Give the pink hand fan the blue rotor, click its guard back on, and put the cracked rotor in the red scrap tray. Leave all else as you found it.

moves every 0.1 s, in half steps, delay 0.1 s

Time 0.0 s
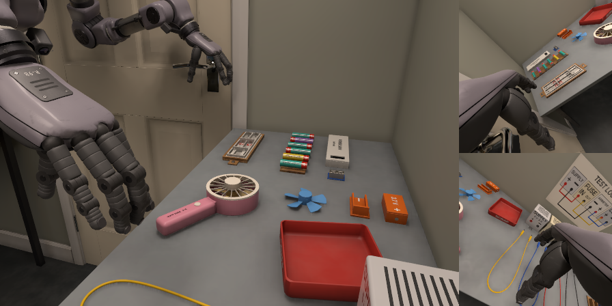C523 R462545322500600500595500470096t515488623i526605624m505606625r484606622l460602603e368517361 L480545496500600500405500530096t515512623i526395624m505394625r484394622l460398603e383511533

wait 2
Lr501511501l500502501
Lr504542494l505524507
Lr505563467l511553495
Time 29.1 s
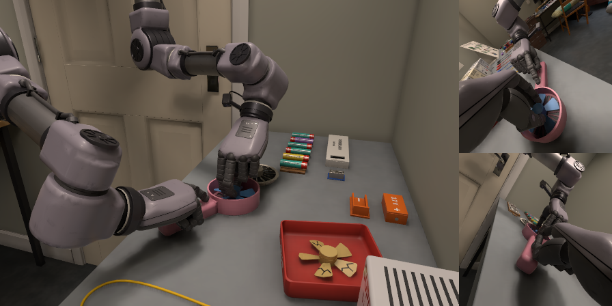C523 R478586366528589535562455564000t532580591i526610621m505541564r489538558l473536554e400515379 L498579390495600498543503590022t515475625i522438626m505438625r488457555l472459551e450521458

L500486500t500506499i501491499m500492500r500501503l500501502
L502474506t500508499i501489499m500490500r500501505l500501504
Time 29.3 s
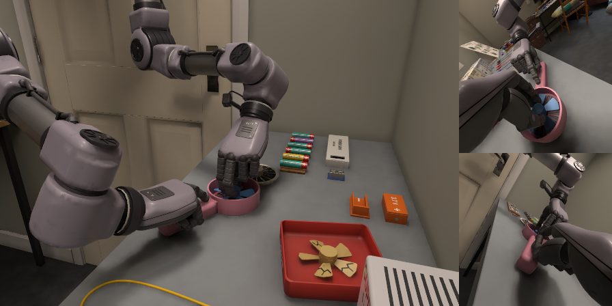C523 R478586366528589535562455564000t532580591i526610621m505541564r489538558l473536554e400515379 L498578390495600499543503590025t515476625i522436626m505436625r488457555l472459551e450521458

L509460524499500498500t500509500i501488500m500489500r500500506l500501504
L520454548501498497500t500510500i501489500m500489500r500501505l500501505
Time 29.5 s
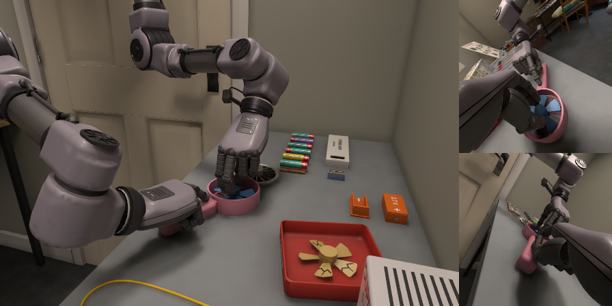C523 R478586366528589535562455564000t533580591i526610621m505541564r489538558l473536554e400515379 L499575391495600498543504590037t515481624i523429625m505429625r488458559l472460553e450521460

Rt499490511 L534470573501498497500t500507500i501492500m500492500r500501505l500501504
L541492587501498497500t500503500m500495500r500502504l500501504
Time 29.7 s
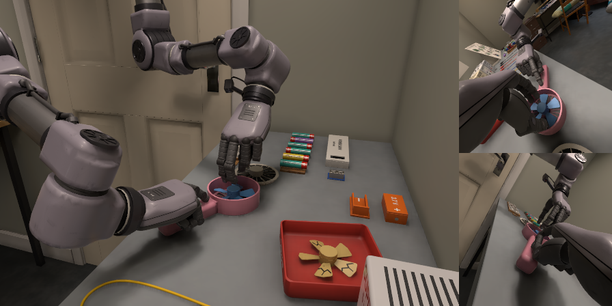C523 R478586366528589535562455564000t533580591i526610621m505541564r489538558l473536554e400515379 L502570397497600499542503591049t515486624i523422626m505423625r488458562l473461556e452521467

L543500591503496497500r500501503l500501503
L537500580t500499500
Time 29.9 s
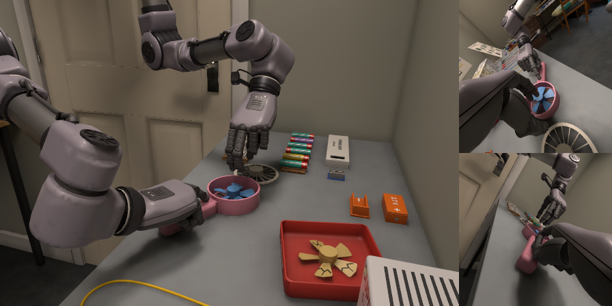C523 R478586366528589535562455564000t532580591i526610621m505541564r489538558l473536554e400515379 L506570407498600499541501591054t515488624i524419625m505420625r489460565l473462558e457521478

Rt499490511 L527500560501498497500r500500501
L516502537
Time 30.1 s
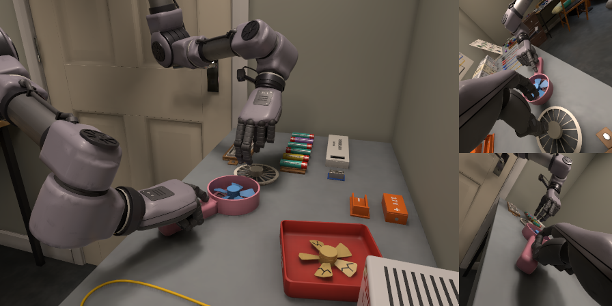C523 R478586366528589535562455564000t532580591i526610621m505541564r489538558l473536554e399515379 L510570415499600500540500591054t515488624i524419625m505419625r489460565l473462559e460519486

Ri500498500 L506502517
hold
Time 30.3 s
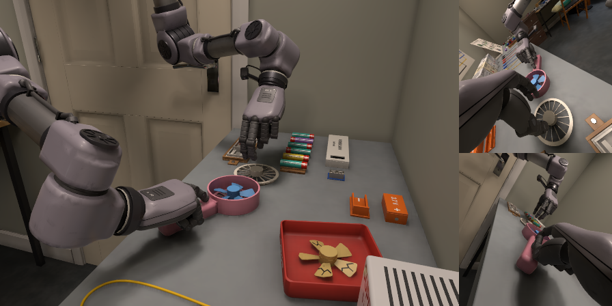C523 R478586366528589535562455564000t532580591i526610621m505541564r489538558l473536554e400515379 L511570418500600500540500592054t515488624i524419625m505419625r489460566l473462560e461519488

hold
Rt500490511i500498501 L500500500
